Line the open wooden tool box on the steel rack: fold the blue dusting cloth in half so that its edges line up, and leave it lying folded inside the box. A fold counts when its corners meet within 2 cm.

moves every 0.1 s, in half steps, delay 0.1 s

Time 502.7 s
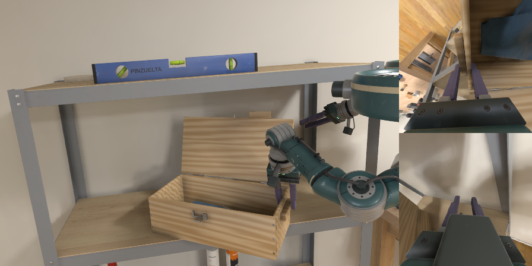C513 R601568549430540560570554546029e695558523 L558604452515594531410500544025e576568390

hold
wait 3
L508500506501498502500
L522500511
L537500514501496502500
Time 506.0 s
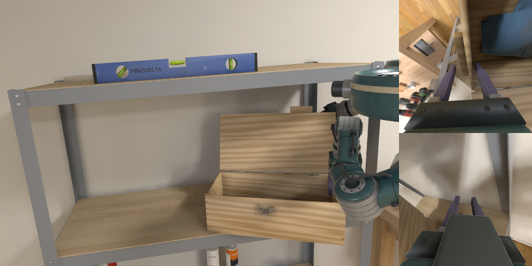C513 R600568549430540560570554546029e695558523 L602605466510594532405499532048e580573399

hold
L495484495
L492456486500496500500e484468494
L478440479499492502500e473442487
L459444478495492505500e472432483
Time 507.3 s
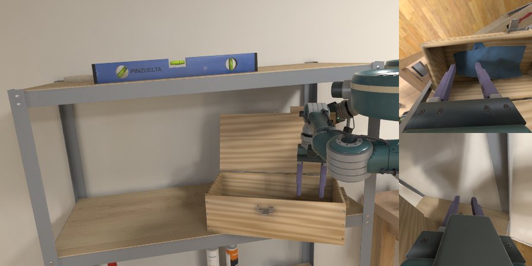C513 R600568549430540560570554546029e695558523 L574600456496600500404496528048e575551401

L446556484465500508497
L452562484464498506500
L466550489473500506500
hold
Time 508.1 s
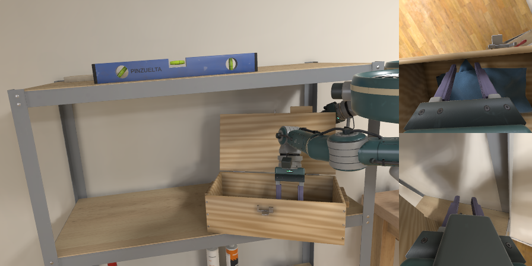C513 R600568549430540560570554546029e695559523 L559614451490595469404500529045e582554417

L504518501506500498491
L509534502510500497487
L509538502510500497500
L507532502508500498500
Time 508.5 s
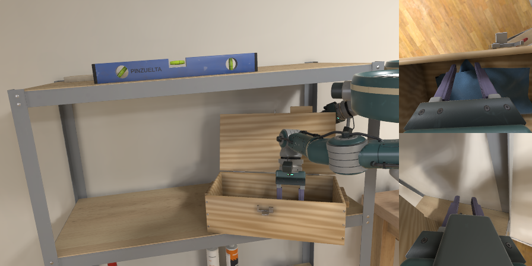C513 R600568549430540560570554546029e695559523 L560618451491596472404500529045e581556415

L502526501
L500518500
L500510500
hold
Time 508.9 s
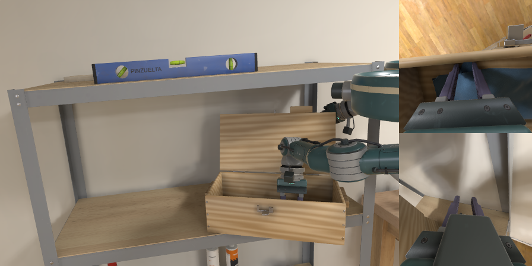C513 R600568549430540560570554546029e695559523 L561623452492597475404499529032e581559413

hold
L502506499499500498490
L502506499499500498490
L502508499500500500490
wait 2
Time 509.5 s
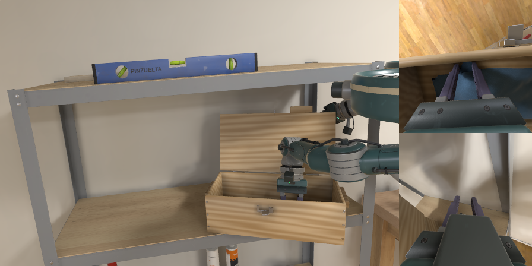C513 R600568549430540560570554546029e695559523 L561623452491597475404499528031e581559413

L502506499499500498500
hold
hold
L504508499499500498490
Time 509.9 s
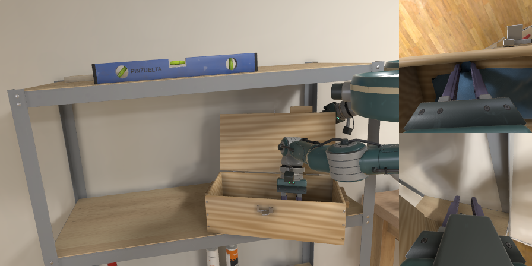C513 R600568549430540560570554546029e695559523 L561623452491597475404499528022e581559413

L504508499499500498490
L504506499499500498490
L505506496499500498491
L505508496499500498494
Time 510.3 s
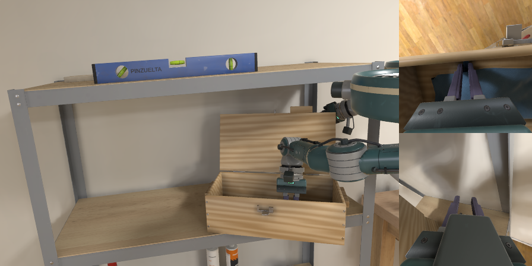C513 R600568549430540560570554546029e695559523 L561623452491597476404499528009e581559414

hold
L504508499499500498495
hold
hold
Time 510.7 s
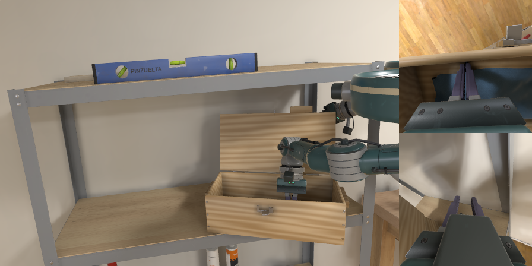C513 R600568549430540560570554546029e695559523 L561623452492597476404499528002e581559413

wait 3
L507502496
L513490494
L523484492498494499500
L533484491498484499500
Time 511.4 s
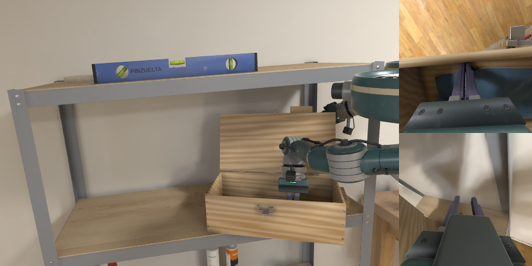C513 R600568549430540560570554546029e695559523 L562622451492597475404499528002e580559412

L542492488496476499500
L546496487496472501500
L546498487496474499500
L544498488498478499500e496496493
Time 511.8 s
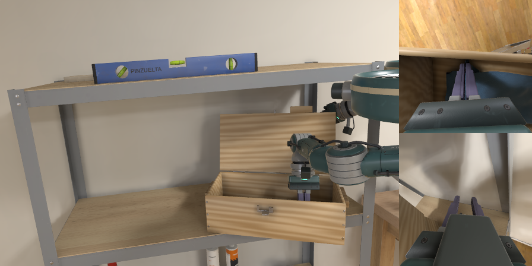C513 R600568549430540560570554546029e695559523 L571620449496596472401499511002e579559411

L540500489498486499500e495490491
L535502492e496490493
L526504495
L513502496
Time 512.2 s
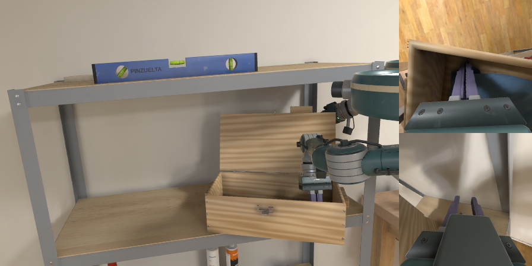C513 R600568549430540560570554546029e695558523 L579620447499596471400499503002e578558409

hold
L500500500500498500500
hold
hold
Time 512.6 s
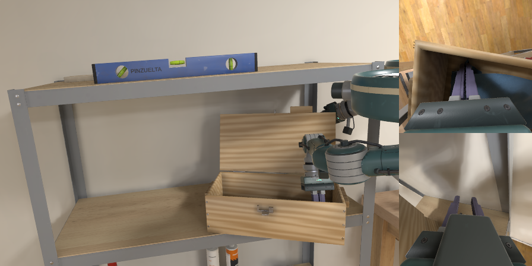C513 R600568549430540560570554546029e695558523 L580620446499596471400500502002e578558409

L504502501498486501500
L509504502498472499500
L511504501496464499500
L511502501496464499500
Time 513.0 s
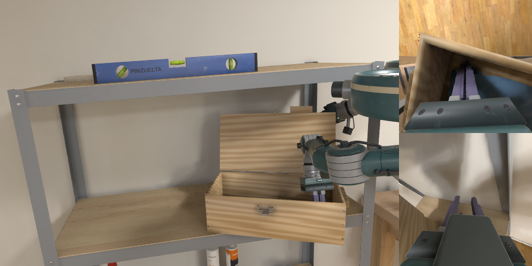C513 R600568549430540560570554546029e695558523 L581621447503595469401500489002e579559409

L513504501496464499500
L513504501495464497500
L513504501495464497500
L509504502496468499500
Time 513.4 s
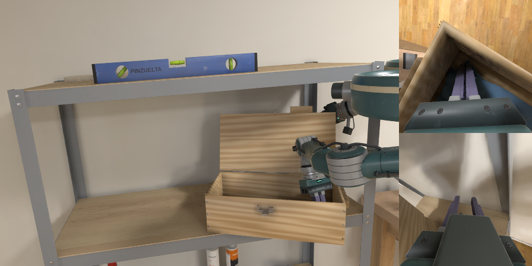C513 R600568549430540560570554546029e695558523 L584621447513594468407500463002e580560411

L506502500498480501500
L502500499500492500500
L500500500
hold
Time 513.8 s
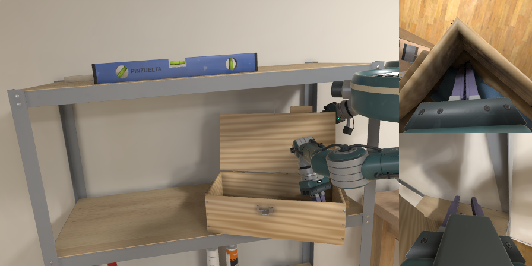C513 R600568549430540560570554546029e695558523 L585622447517593469412500452002e580561411

hold
hold
L500502500500500500513
L500504500
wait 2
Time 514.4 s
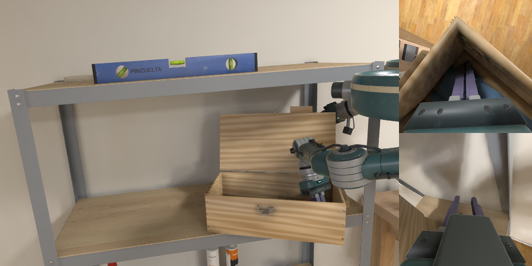C513 R600568549430540560570554546029e695558523 L585622447517593469412500452002e580561411

L505498505
L508492508
L501472510e498470509
L490450509502506499506e494450508
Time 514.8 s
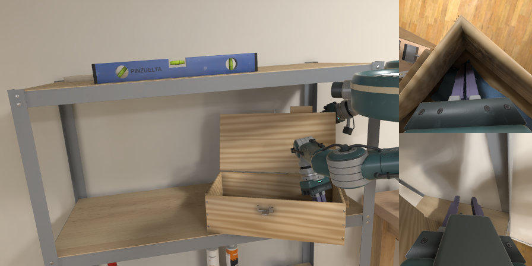C513 R600568549430540560570554546029e695558523 L586622448517593469412500452006e580561411

L479448512506530500500e496452509
L473460514510554499495
L469472517513568501500
L468482517513572501500
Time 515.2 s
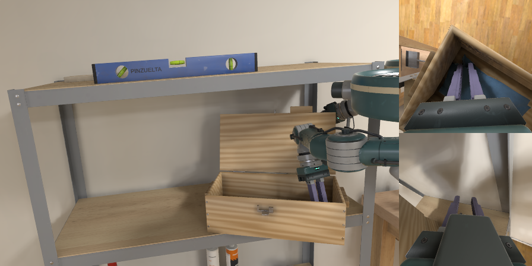C513 R600568549430540560570554546029e695558523 L582612450511595470404502471010e580552413

L464488520511574501500
L462490519509574504497
L456492521504574507500
L450496520501572512500
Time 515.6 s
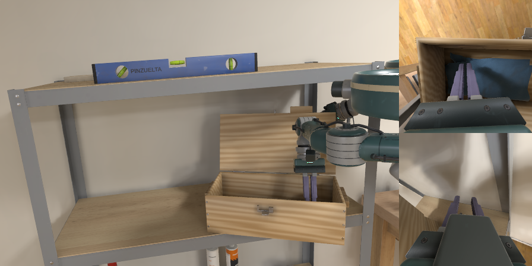C513 R600568549430540560570554546029e695558523 L575609454495597476403501523004e579550413

L444502522496572516500
L439504521493572521500
L436506524492570523500e501490502
L434508523490568524495
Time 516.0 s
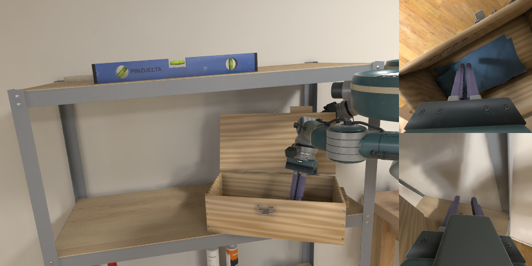C513 R600568549430540560570554546029e695558523 L563609459474595482428493569004e580548414

L430512524489568526500
L427516522487564529500
L427520521486556531500
L428524516484546533500
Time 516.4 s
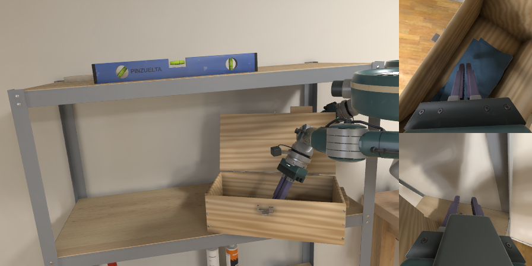C513 R600568549430540560570554546029e695558523 L549611464451587493470491595001e580548414

L433526515484538533500
L439526513486530531500
L461516509491518519500
hold
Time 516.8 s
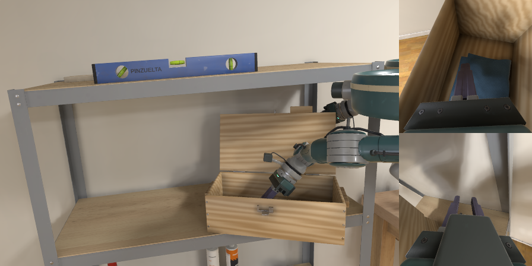C513 R600568549430540560570554546029e695558523 L534616467431573500500499600000e581553415

hold
L499502498
hold
hold
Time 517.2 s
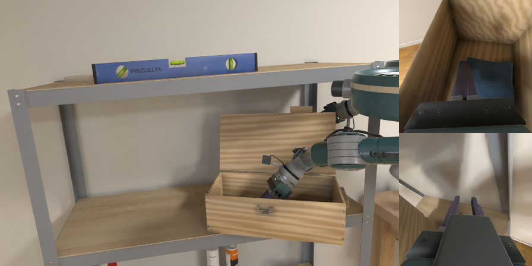C513 R600568549430540560570554546029e695558523 L532617467429571502503501600000e581554415

L494514502
L488524503
L490526503
L497518503
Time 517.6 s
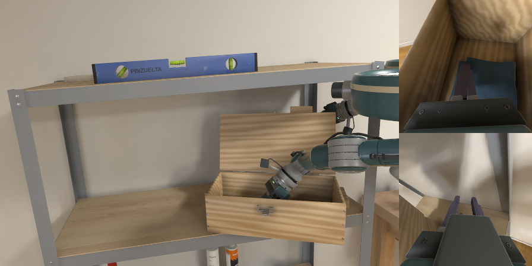C513 R600568549430540560570554546029e695558523 L531620468429571501502500600000e582556416

L496510509
L494502514
L493502519
L493502519
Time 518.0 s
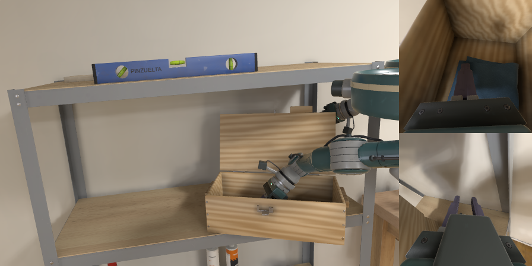C513 R600568549430540560570554546029e695558523 L530622470429570501502501600000e584558419

L493502519
L495502518
L499494513
L505484503
